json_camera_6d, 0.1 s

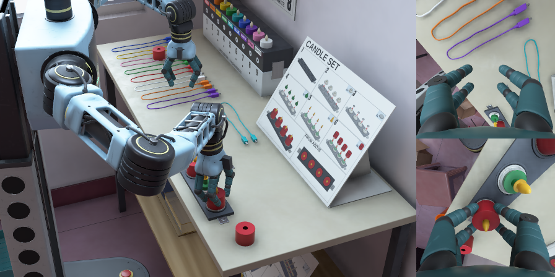R 18 139 1532, 9 85 51, 51 -48 71, 23, tips 19 -19 130, 19 21 130, -19 21 130, -19 -20 130. L -78 -177 1882, 0 83 56, 100 5 -8, 44, tips 19 30 131, 19 -30 131, -19 -30 131, -19 30 131. Base. Camera 1015, 0 -83 -56
{"right": {"position": [0.018, 0.139, 1.532], "rotation": [-0.854, -0.196, 0.482, 0.512, -0.481, 0.712], "gripper": 0.023, "thumb": [0.019, -0.019, 0.130], "index": [0.019, 0.021, 0.130], "middle": [-0.019, 0.021, 0.130], "ring": [-0.019, -0.020, 0.130]}, "left": {"position": [-0.078, -0.177, 1.882], "rotation": [0.092, -0.555, 0.827, 0.996, 0.052, -0.076], "gripper": 0.044, "thumb": [0.019, 0.030, 0.131], "index": [0.019, -0.030, 0.131], "middle": [-0.019, -0.030, 0.131], "ring": [-0.019, 0.030, 0.131]}, "base": [0.000, 0.000, 0.000]}

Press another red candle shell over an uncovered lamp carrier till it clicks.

{"right": {"position": [0.018, 0.148, 1.537], "rotation": [-0.855, -0.198, 0.480, 0.512, -0.478, 0.714], "gripper": 0.008, "thumb": [0.018, -0.001, 0.123], "index": [0.020, -0.009, 0.116], "middle": [-0.018, -0.009, 0.116], "ring": [-0.018, 0.009, 0.116]}, "left": {"position": [-0.077, -0.177, 1.882], "rotation": [0.092, -0.554, 0.827, 0.996, 0.053, -0.076], "gripper": 0.043, "thumb": [0.019, 0.029, 0.131], "index": [0.019, -0.030, 0.131], "middle": [-0.019, -0.030, 0.131], "ring": [-0.019, 0.030, 0.131]}, "base": [0.000, 0.000, 0.000]}
